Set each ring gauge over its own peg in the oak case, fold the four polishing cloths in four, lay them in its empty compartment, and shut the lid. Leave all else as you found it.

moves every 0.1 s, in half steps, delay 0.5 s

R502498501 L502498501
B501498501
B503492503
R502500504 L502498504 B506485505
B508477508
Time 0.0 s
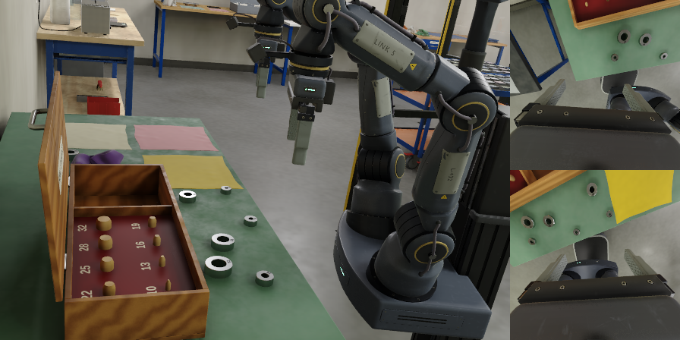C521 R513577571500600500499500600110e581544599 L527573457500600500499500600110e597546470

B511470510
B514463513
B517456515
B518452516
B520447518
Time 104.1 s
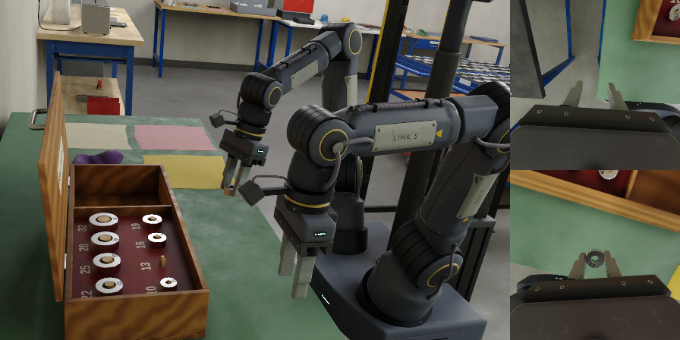C521 R501623515483598487440500580033e559542583 L528611414499600500471500596046e600547445

R463500431
R465498435
R468498437
R470498441
R471498444
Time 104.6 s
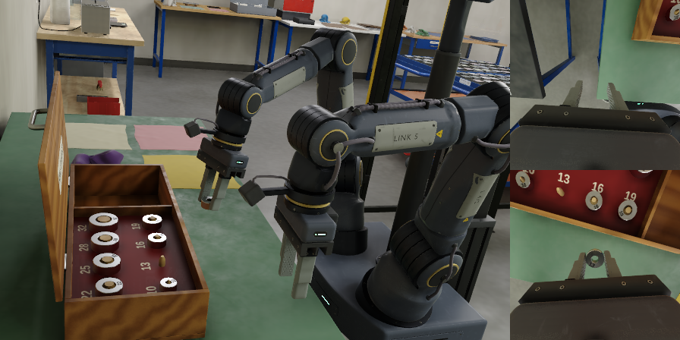C521 R490623495482598487440500580033e552544561 L528611414499600500471500596046e600547445

R472500449
R474504456
R480508462
R482508466
R486508474
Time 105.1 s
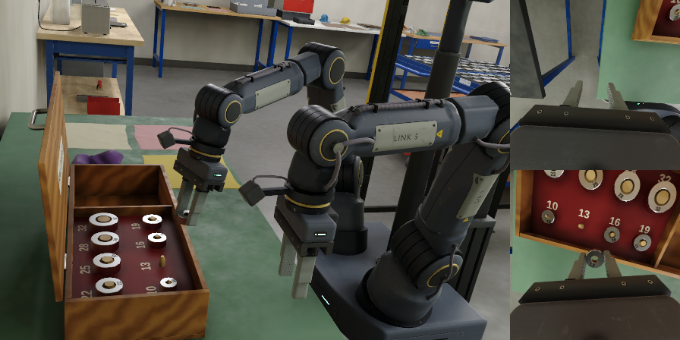C521 R481623477482598487440500580033e544551543 L528611414499600500471500596046e600547445

R490510483
R494508491
R498504496499500502500
hold
hold
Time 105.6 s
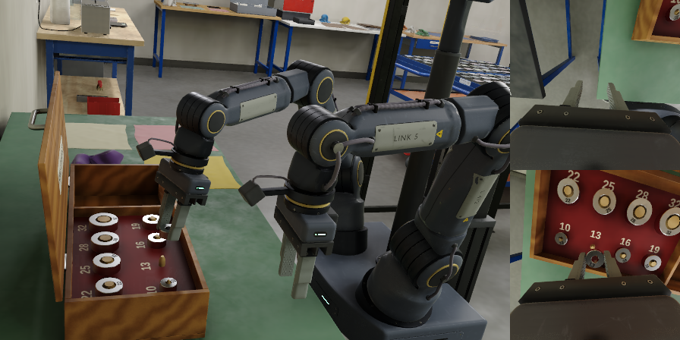C521 R474625465482598487440500580033e537560532 L528611414499600500471500596046e600547445

hold
hold
hold
R502498504
hold
R502498504
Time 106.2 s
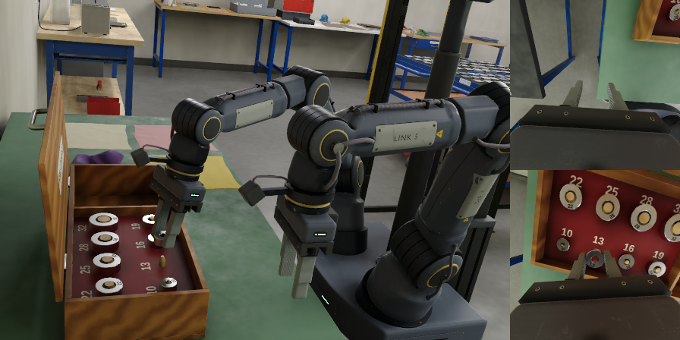C521 R473627463482597486440500580033e536563529 L528611414499600500471500596046e600547445

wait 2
R502502504
R502506504
R502510501
R502512501
R502514501
R501516503
R502520504501500498500
R501520503
R502520501
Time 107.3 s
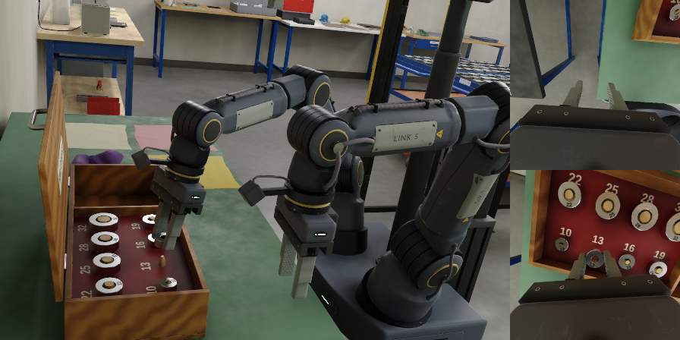C521 R473629463482597487440500580033e536563529 L528611414499600500471500596046e600547445

R502518501
R503516502
R502514504
R501510503
R501508503
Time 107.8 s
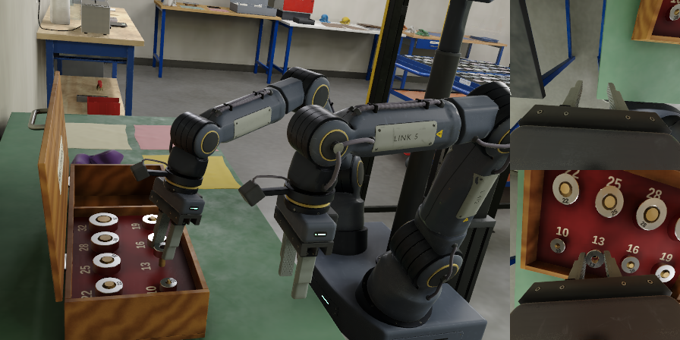C521 R473634463482598487440500580033e535564528 L528611414499600500471500596046e600547445

hold
hold
hold
R501498503500500500510
hold
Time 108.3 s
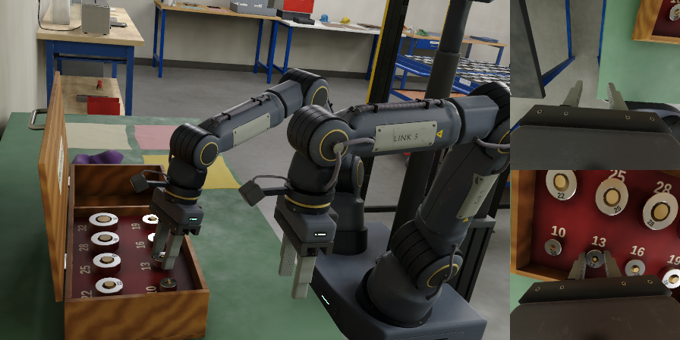C521 R473639463482598487440500580033e535565528 L528611414499600500471500596046e600547445

hold
hold
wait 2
R502484501
R502468501 L501498503500504500500
R502454504 L501498503500510500500
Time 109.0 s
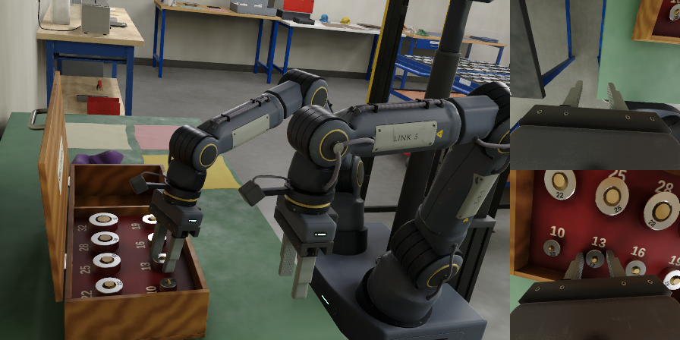C521 R473639463482598487440500580043e535565528 L528611414499600500471500596046e600547445

R502444504 L503498502500514500500
R504438505 L503498502500516500500
R507440512500496500500 L501498503500518500500
R511450522501490498500 L501498503500522500500
R516462533502488497500 L502498504500526500500
R521478541502484497500 L500498507500528500500
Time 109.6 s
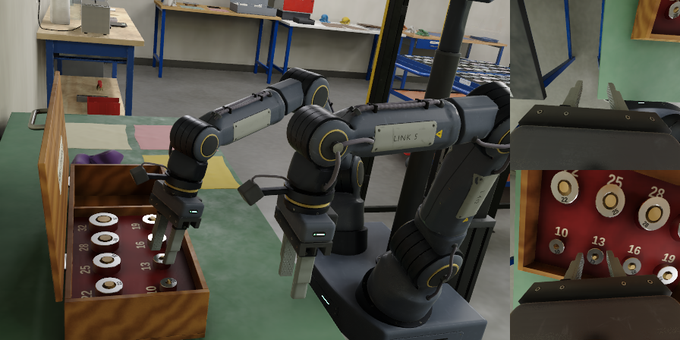C521 R473634463482598487440500580043e535564529 L528611414499600500475500597046e600547445

R523494547502480497500 L499500512499528502500
R528498555503478495500 L498502521499532502500
R530498562506476495500 L495502528500534500500
R532498566506474495500 L494502537498534499500
R535500570506472495503 L492504543498536499503
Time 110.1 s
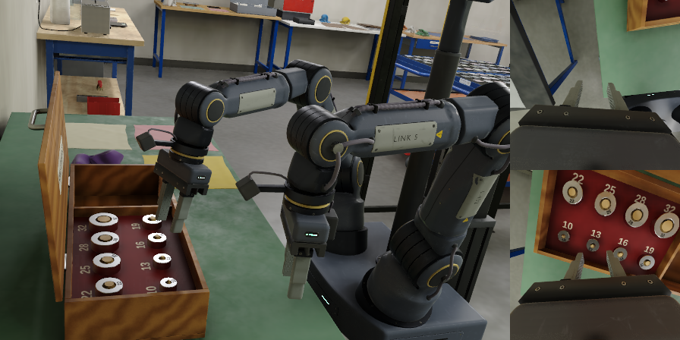C521 R475620466484598487436500577043e537560534 L528611414500600501492499600046e600547445

R535498573506470495500 L491502549500536500500
R535498573508468496500e519478550 L490504554500536500500
R535498570508468496500 L489506558500538500500
R535498570508468496504 L490506561500538500500
R533500569507468497500 L488506564500536500500
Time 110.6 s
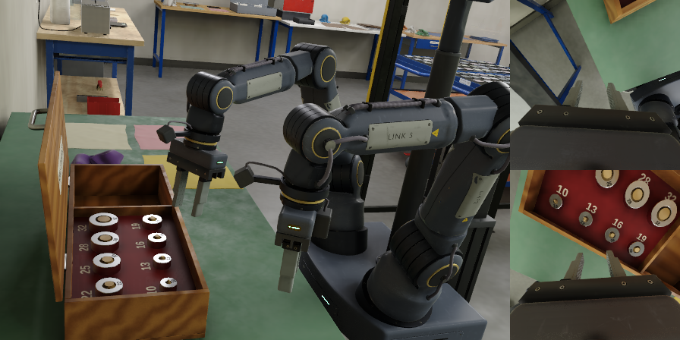C521 R483619482491599488420500560043e540552547 L527612420500600500525500597046e601547446

R532500563507466497500 L487506569500536500500
R528498555508466498500 L487508569502534501500
R525498551507468500500 L487508569502534501500
R523498545506470499500 L489508565500532500500
R520498535504472498503 L489506563500530500500
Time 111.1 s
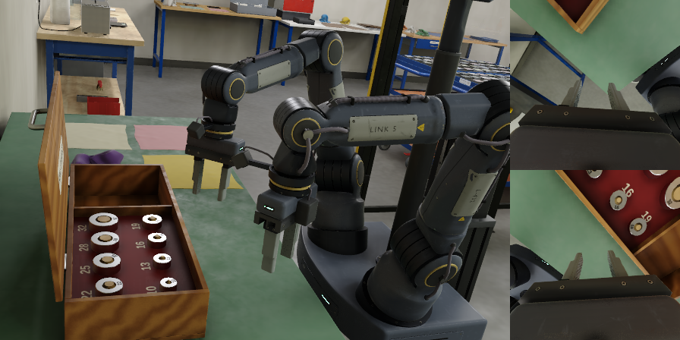C521 R492619501498600493406500533047e545546563 L524614434500600500557500582049e600546446

R513500523503472499500 L488506560500528500500
R507500515502474501500 L489506555500526500500
R504498505502478501500 L492504548500522500500
R503498502500480500500 L492504543502520501500
R502498501500484500500 L494504537501518503500
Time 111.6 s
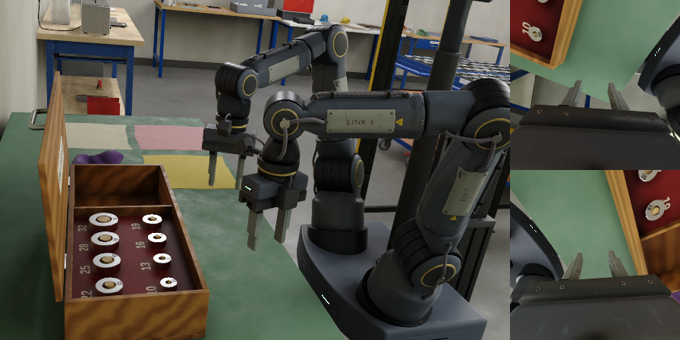C521 R499619516500600498400500502047e549544575 L520616453500600500581500559049e597546447

R502500501500486500500 L496504531500514500500
R502500501500490500500 L497502522500510500500
R502500501500494500500 L498500513500506500500
hold
hold
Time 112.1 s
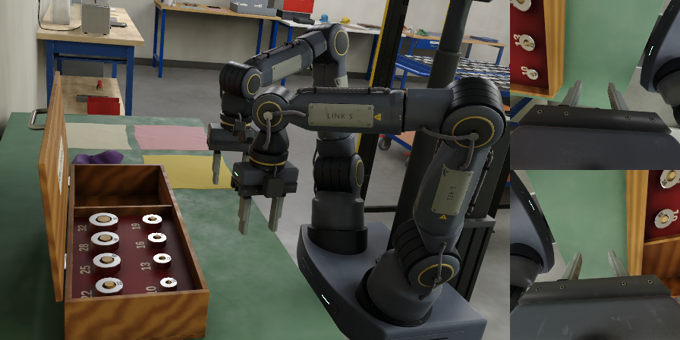C521 R501619520500600500402500479050e550543578 L516618467500600500592500538049e591547447

hold
hold
hold
R501498498
hold
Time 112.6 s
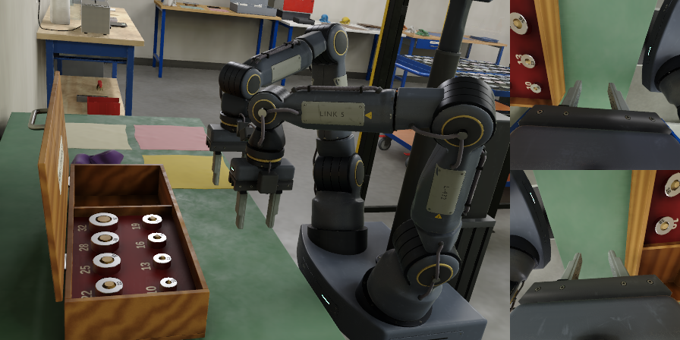C521 R501619520500600500404500471050e550544578 L515619472500600500595500530049e588547448

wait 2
B500498500
B500493500
B500485500
B500477500
B500469500
B500462500
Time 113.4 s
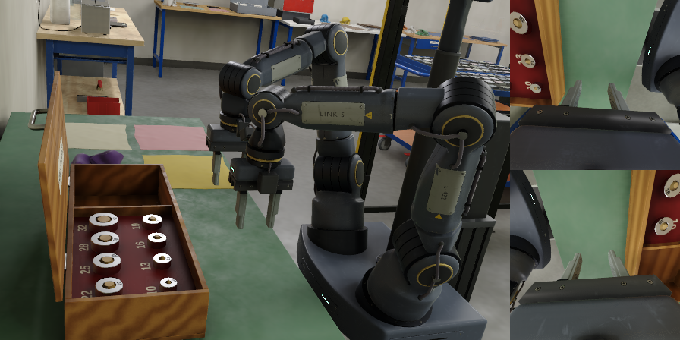C521 R500619519500600500404500471050e550544578 L515619472500600500595500530049e588547448

B500455500
B500449500
B500444500
B500439500
B500437500
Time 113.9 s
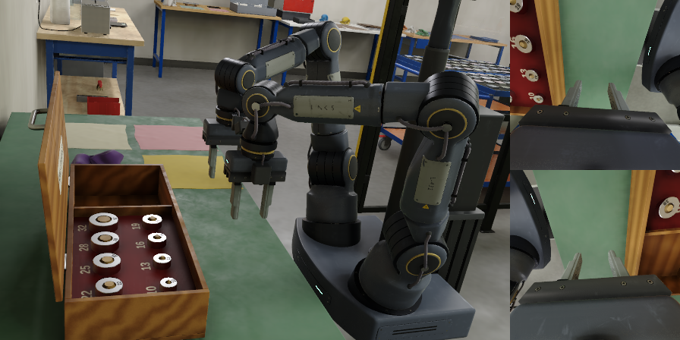C521 R498619529500600500404500471050e547544588 L512619481500600500595500530049e585547457

B500432501
B500432500
B500431500
B500429500
B500430500
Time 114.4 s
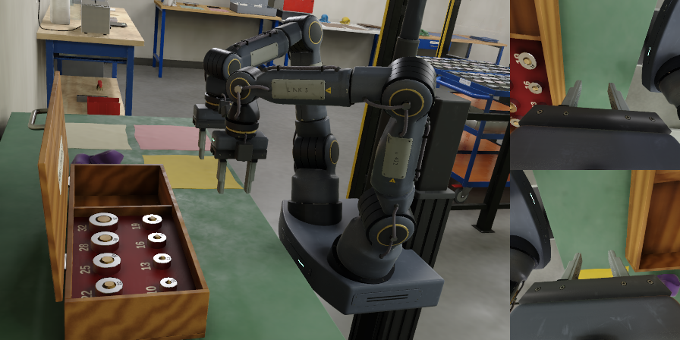C521 R488619559500600500404500471050e538544615 L503619512500600500595500530049e577547485

B501433500
B501436501
B500441500
B500446500
B500450500
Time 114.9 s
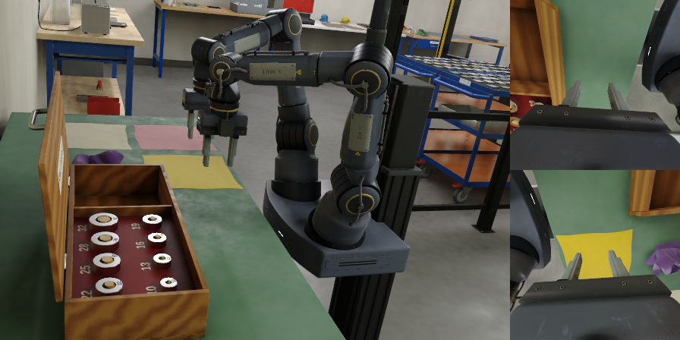C521 R478619592500600500404500471050e527544651 L493619545500600500595500530049e566547521

B500456500
B500463500
B500471500
B500479500
B500486500
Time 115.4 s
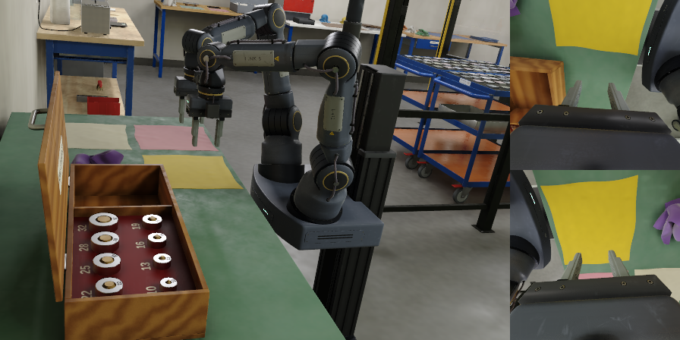C521 R467619625500600500404500471050e517544684 L482619578500600500595500530049e556547554

hold
hold
hold
hold
hold
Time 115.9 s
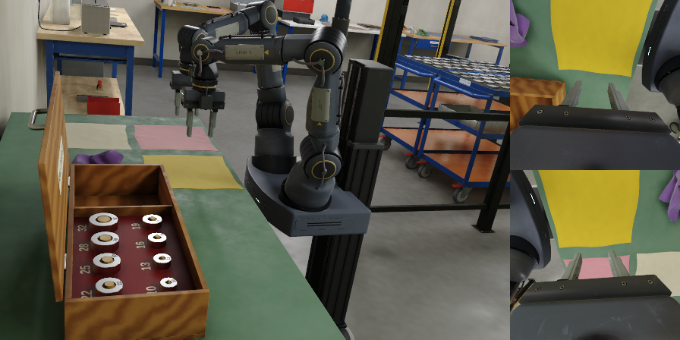C521 R462619644501600500404500471050e511544702 L476619597500600500595500530049e550547572

R502510501 L502510501
R503522502 L503522502
R502532504 L503532502
R502540504 L503540502
R502550504 L501550503
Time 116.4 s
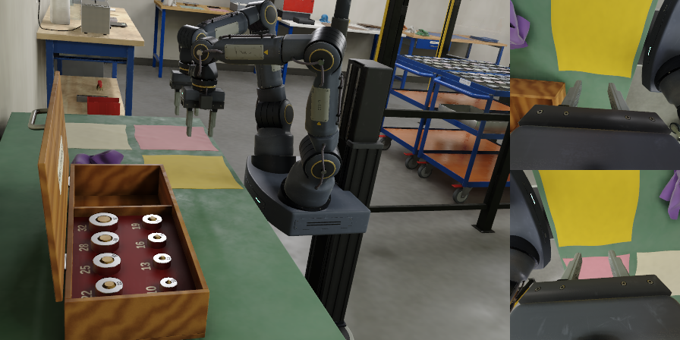C521 R461619644500600500404500471050e510544703 L476619597500600500595500530049e550547573

R502556504 L501556503500502500500
R502560504 L503560502
R503558502 L503558502
R503558502 L503558502
R503556502 L503556502
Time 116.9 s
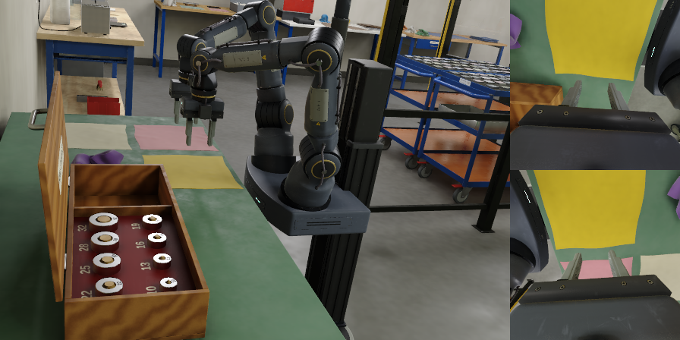C521 R462627645501600500404501471050e509544702 L476627597500600500595500530049e548547573

R502552504 L503552502
R501544503 L502544501
R502534501 L500534500
R503526499 L502526501
R502518501 L502518501
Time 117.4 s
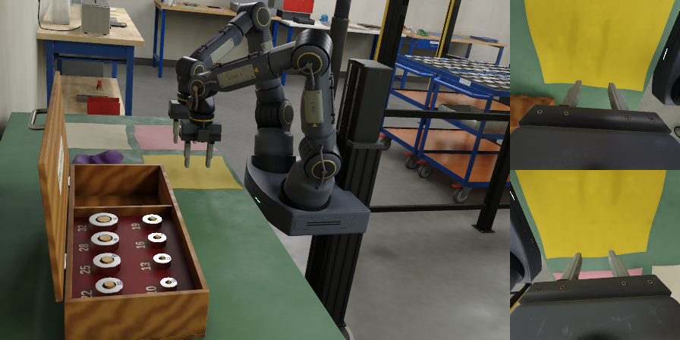C521 R462642645501600500404501471050e505545698 L477642598501600500596499530049e542549572

R502512501 L502510501
R502508501 L502508501
R502506501 L502508501
R502506501
L502506501
